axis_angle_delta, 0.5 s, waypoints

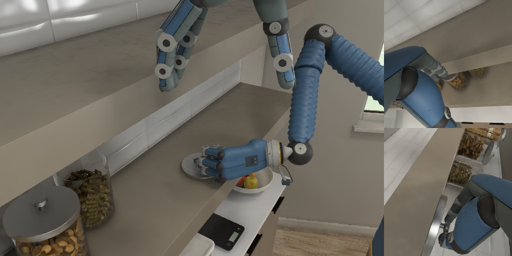R 746 -205 43, 78 -57 -26, 60 80 8, 13, tips 26 46 198, 29 101 201, 11 69 119, -19 65 107. L 663 204 511, 0 0 -100, -100 0 0, 154, tips 26 17 196, 37 -167 198, 7 -168 200, -22 -169 194. Camera 644 711 699, 14 -86 -50, -99 -16 0

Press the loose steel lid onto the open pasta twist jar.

right position: 0.0 0.0 0.0; gripper: 0.0; thumb: 0.1 1.3 -0.3; index: 0.2 -1.1 -0.4; middle: 0.0 0.0 -0.7; ring: 0.0 0.0 -0.8
left position: 0.0 0.0 0.0; rotation: -0.14 -0.95 0.27 0.1
